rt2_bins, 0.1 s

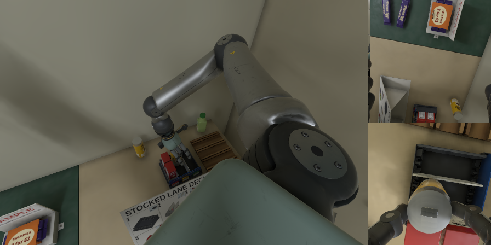R 431 -324 152, -2 -21 -98, -100 9 0, 43, tips 0 -31 145, 23 78 144, 0 29 146, -23 78 145. L 541 242 517, 0 0 -100, 97 -26 0, 126, tips 0 76 145, 23 -74 147, 0 -74 147, -23 -74 147. Base. Head -46 47. Camera 112 -58 800, 47 -48 -74, -72 -70 0

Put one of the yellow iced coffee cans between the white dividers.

0 128 128 126 128 128 128 198 128 128 128 128 128 128 128 128 128 128 128 128 128 128 128 128 128 128 0 128 128 128 128 128 128 128 128 128 128 128 128 128 128 128 128 128
